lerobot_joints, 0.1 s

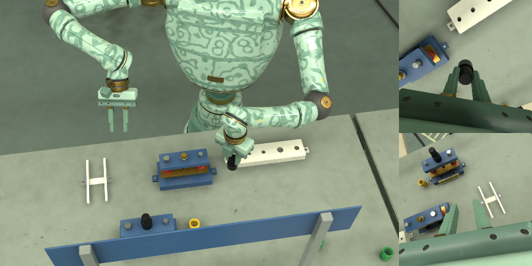R joints 88 63 -87 127 -147 83 35, 476 -240 264, 57 10 -82, 17 -99 0, 30. L joints 60 23 -59 97 114 -139 91, 453 115 167, 0 1 -100, 40 92 1, 24. Torso joints 449. Base. Camera 1324 185 1528, -57 -12 -82, -20 98 0
{"right_j1.pos": 87.8, "right_j2.pos": 63.0, "right_j3.pos": -87.3, "right_j4.pos": 127.1, "right_j5.pos": -146.5, "right_j6.pos": 83.3, "right_j7.pos": 35.3, "right_grip.pos": 27, "left_j1.pos": 59.9, "left_j2.pos": 23.3, "left_j3.pos": -59.0, "left_j4.pos": 97.0, "left_j5.pos": 114.1, "left_j6.pos": -139.5, "left_j7.pos": 90.7, "left_grip.pos": 22, "t1.pos": 448.8, "forward.pos": 0.0, "left.pos": 0.0, "turn_left.pos": 0.0}

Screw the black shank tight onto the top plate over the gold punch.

{"right_j1.pos": 87.7, "right_j2.pos": 63.1, "right_j3.pos": -87.4, "right_j4.pos": 127.1, "right_j5.pos": -146.6, "right_j6.pos": 83.1, "right_j7.pos": 35.4, "right_grip.pos": 27, "left_j1.pos": 65.6, "left_j2.pos": 16.8, "left_j3.pos": -64.5, "left_j4.pos": 93.3, "left_j5.pos": 115.2, "left_j6.pos": -136.8, "left_j7.pos": 109.3, "left_grip.pos": 13, "t1.pos": 449.6, "forward.pos": 0.0, "left.pos": 0.0, "turn_left.pos": 0.0}
